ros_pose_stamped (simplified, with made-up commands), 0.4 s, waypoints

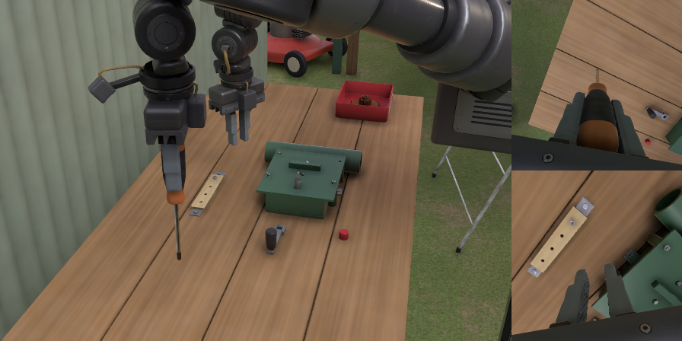R 532 -61 125, -1 0 -100, -52 -85 1, 20. L 451 390 293, 0 0 -100, 30 -95 0, 29. Base. Camera 98 1060 721, 29 -82 -49, -94 -33 -1
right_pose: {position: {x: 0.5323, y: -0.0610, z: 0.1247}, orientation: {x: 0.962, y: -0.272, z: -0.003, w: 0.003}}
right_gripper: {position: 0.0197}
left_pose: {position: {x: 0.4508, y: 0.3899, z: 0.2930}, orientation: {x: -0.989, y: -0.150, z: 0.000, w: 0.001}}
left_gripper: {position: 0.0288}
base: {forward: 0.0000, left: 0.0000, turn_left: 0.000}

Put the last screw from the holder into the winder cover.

right_pose: {position: {x: 0.5888, y: -0.0622, z: 0.0679}, orientation: {x: 0.999, y: -0.037, z: 0.002, w: 0.000}}
left_pose: {position: {x: 0.4508, y: 0.3905, z: 0.2930}, orientation: {x: -0.989, y: -0.150, z: 0.000, w: 0.000}}
left_gripper: {position: 0.0004}
